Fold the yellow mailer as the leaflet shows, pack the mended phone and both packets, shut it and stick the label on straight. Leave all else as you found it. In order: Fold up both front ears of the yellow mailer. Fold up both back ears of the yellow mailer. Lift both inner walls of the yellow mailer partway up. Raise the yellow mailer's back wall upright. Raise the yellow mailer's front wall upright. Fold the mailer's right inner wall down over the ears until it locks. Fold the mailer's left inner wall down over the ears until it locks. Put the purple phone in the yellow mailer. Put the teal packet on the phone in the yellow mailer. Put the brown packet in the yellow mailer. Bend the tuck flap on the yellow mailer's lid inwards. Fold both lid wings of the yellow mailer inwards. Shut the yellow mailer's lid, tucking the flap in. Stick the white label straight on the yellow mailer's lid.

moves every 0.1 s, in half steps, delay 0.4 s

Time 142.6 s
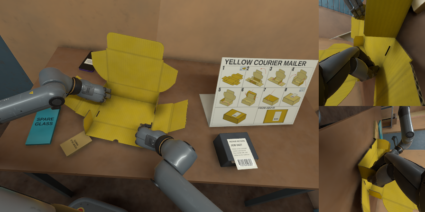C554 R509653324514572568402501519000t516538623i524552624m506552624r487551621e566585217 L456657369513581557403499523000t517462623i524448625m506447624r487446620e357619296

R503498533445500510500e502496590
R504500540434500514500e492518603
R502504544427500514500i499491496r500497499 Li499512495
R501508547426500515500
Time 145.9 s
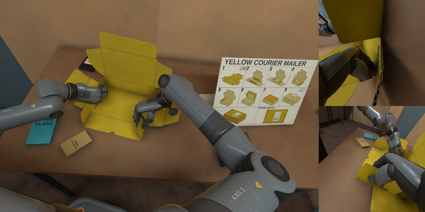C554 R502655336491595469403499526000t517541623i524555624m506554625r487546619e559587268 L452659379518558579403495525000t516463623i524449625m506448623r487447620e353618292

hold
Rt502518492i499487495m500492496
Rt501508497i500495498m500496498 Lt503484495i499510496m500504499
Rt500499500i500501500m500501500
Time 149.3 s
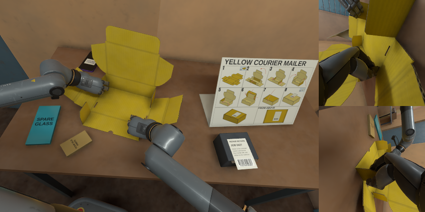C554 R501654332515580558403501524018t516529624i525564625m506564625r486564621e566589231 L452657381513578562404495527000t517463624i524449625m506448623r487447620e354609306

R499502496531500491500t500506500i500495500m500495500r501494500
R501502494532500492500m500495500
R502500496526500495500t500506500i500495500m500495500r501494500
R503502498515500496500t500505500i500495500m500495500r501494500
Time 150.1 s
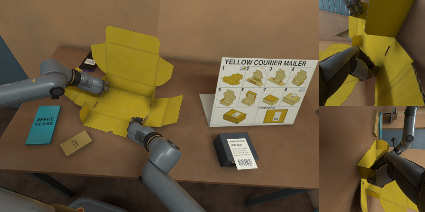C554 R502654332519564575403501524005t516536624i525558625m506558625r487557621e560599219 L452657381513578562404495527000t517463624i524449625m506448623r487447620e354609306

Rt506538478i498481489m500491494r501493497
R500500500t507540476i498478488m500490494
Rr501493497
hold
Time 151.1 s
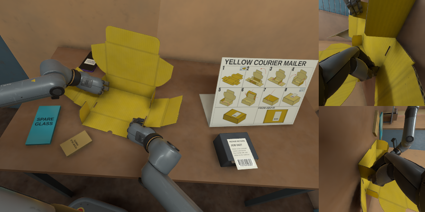C554 R502654331519563575403501523000t516541623i524554624m506554624r487552622e559600218 L452657381513578562404495527000t517463624i524449625m506448623r487447620e354609306

R504490525456500512500
R508490529449500512500
R509494531444500513500r500494497e516432602
R509496534443502515500e499462595
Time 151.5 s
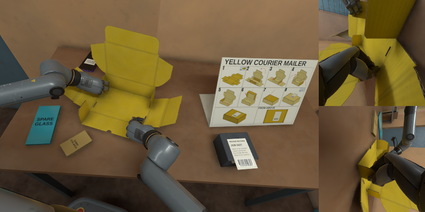C554 R501653332519569570403501525000t516541623i524554624m506554624r487552621e562597222 L452657381513578562404495527000t517463624i524449625m506448623r487447620e354609306

R508502537437502517500
R509508541434500519500m500491496r500495498 L502502499500500500500
R508514542432500520500
R508520539434500519500
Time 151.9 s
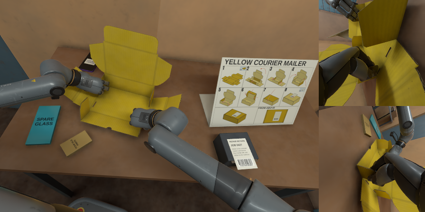C554 R503652337512590541403501525000t516541623i524554624m506553623r487551620e568581244 L452657382513578562404495527000t517463623i524448625m506448623r487447620e354609306

R506524533441500516500 L501502502
R502524522456500512500
R499518508475500507500
hold
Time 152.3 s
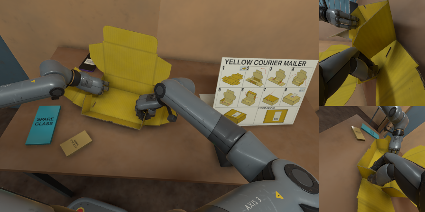C554 R504651344499600496403500525000t516541623i524554624m506553623r487551620e563580265 L452657381513577562404495527000t517463624i524448625m506449623r487447620e354610306

hold
Lt503484494m500503499
Rt507537478i498479489m500491496 Lt504483494i499511495
R497514502499498498500t506532483i499482492m500493497 L498504501504500499500t504482493i499512495r500501500
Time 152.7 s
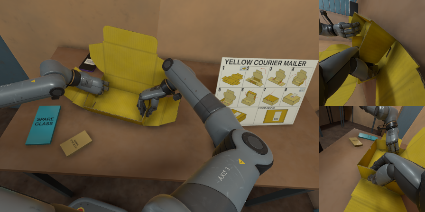C554 R505653349490593465403499525000t516541623i524554624m506553623r487552621e552585280 L452657381513578562404495527000t517463623i524448625m506449623r487447620e354610306

R493516508497496500500t505528486i499485493m500495498r500495498 L499506498507498499500t503482493
R493518511497496500500t504525488i499486494 L498510497512498499500
R499522511t504523490i499487495m500495498 L495512497516498498500
R502522509t504522490i499489495m500496498 L492512496520498500500
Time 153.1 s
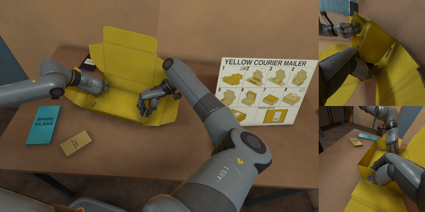C554 R505653349490593465403499525000t516541623i524554624m506553623r487552621e552585280 L452657381513577562404495527000t518463623i524448625m506448623r487447620e354610306

R501522507t503521491i499489496 L493514495522498498500
R501522504t503520492i499490496 L496514495519498498500
R501518504m500496498 L495514497516498498500
Rt502519492 L493516498513498500500
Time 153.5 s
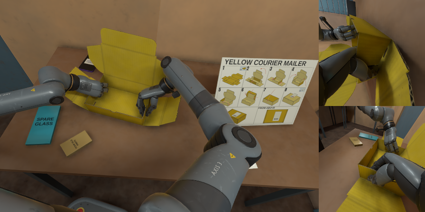C554 R504655351491593463402499522000t517540623i524554624m506554624r487554622e548586284 L451658381513570570403494525000t517462623i524448625m506448623r487448620e353613302

L493518498508498501500
R500512500t502519493i499491497 L494518499507500499500t502481493m500503499r500501500
L494518499
Rt502518493i499491496
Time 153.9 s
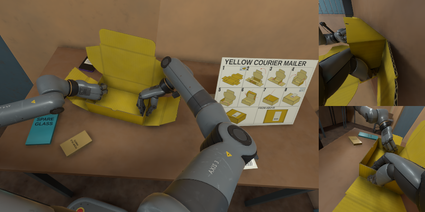C554 R505656352491593463402499522000t517540623i524554624m506554624r487553622e547587285 L451659380514562578403493523000t517462623i524448625m506448623r487448620e354617295

hold
Rt502520492i499490496 Lt502479492m500504498r500501500
R494510499t504530485i499484493m500493497r501492496 L490516500t504469485i498519491m500507496r500503499
R489506499500502500500t504533483i499482492m500492496 L486512501509502498500t505467483i498520490
R481506495500506500500 L481512505509504498500m500507496r500503499
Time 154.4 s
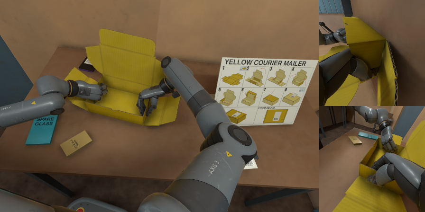C554 R505656352491593463402499522000t517540623i524554624m506554624r487553622e547587285 L451659380512561578403492522000t517462623i524448625m506448624r487448620e354618294

R475506494 L476512509509506498500i498521489
R476506496502506499500 L478512507507506499500
R480508498 L481512508506506498500
L488514507
R496512501500502500500 L494516505
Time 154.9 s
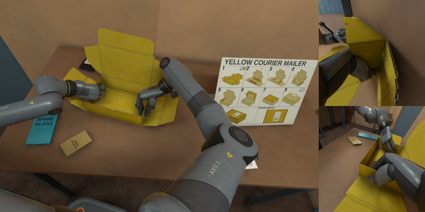C554 R503656351490593463403499524000t516540623i524554624m506554624r487553622e547587284 L449658380513561578403492523000t517462623i524448625m506448623r487449620e352617294

L495518504
hold
hold
Rt504528486i499485493m500493497
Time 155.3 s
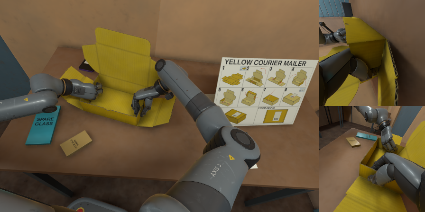C554 R499656350490593464403499526000t516541623i524554624m506554624r487553622e548587283 L446658381516561578404492526000t517462623i524448625m506448623r487449620e348613296

Rt501512496i500494498m500497499r500497499
Rt500499500i500501500m500501500r500501500
Rt500499500i500501500
Rt500499500i500502500m500502500r500502500
Rt500499500i500502500m500503500r500503500
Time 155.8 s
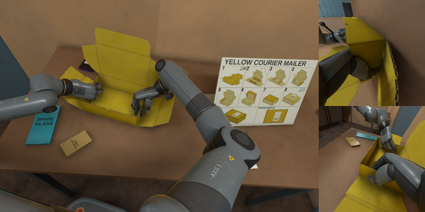C554 R499656350489593464404499527000t516540623i524554624m506554624r487553622e548587283 L446659381516561578404492526000t517461623i524448625m506448623r487450620e348613296

Rt500496500i500504500m500505500r500505500
Rt500489500i501510500m500510500r499511499
Rt500485500i501514500m500514500r499515499
Rt500484500i501516500m500515500
